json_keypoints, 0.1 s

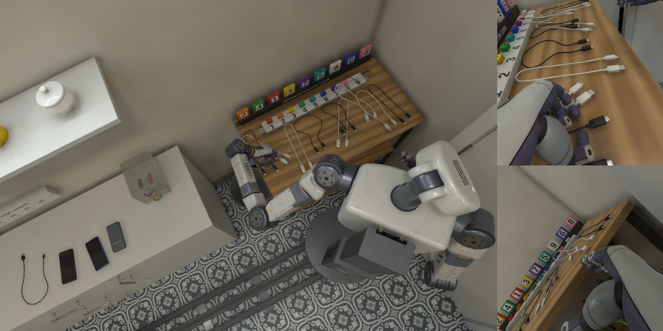R 346 -30 841, -3 100 2, 100 3 1, 96, tips 15 -12 123, 21 106 124, 4 106 125, -13 107 122, -28 104 102. L 130 492 837, -20 -39 -90, -89 46 0, 10, tips 17 -29 107, 17 -65 108, 6 -44 74, -10 -40 66, -21 -39 60. Base. Camera -270 212 2256, 23 25 -94, 42 -90 -13
{"right": {"points": [350.5, -150.0, 838.8, 288.3, -32.1, 840.6, 404.3, -28.1, 842.2], "thumb": [15.0, -12.0, 123.1], "index": [21.1, 105.7, 124.2], "middle": [4.0, 106.3, 125.3], "ring": [-12.5, 106.7, 121.6], "little": [-28.1, 104.4, 102.2]}, "left": {"points": [154.9, 538.5, 945.2, 116.9, 498.8, 837.4, 143.8, 484.8, 837.4], "thumb": [17.0, -29.0, 106.9], "index": [17.5, -64.9, 107.8], "middle": [6.2, -43.7, 74.4], "ring": [-9.5, -40.0, 66.2], "little": [-21.5, -39.0, 59.7]}, "base": [0.0, 0.0, 0.000]}

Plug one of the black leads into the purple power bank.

{"right": {"points": [350.3, -150.1, 838.9, 288.1, -32.2, 840.6, 404.0, -28.2, 842.3], "ring": [-12.6, 106.7, 121.6]}, "left": {"points": [157.3, 536.8, 945.2, 119.7, 497.0, 837.4, 146.4, 483.2, 837.4], "thumb": [17.6, -29.1, 106.0], "index": [17.2, -65.0, 107.8], "middle": [6.1, -44.1, 74.1], "ring": [-9.5, -39.9, 66.2], "little": [-21.4, -39.0, 60.0]}}
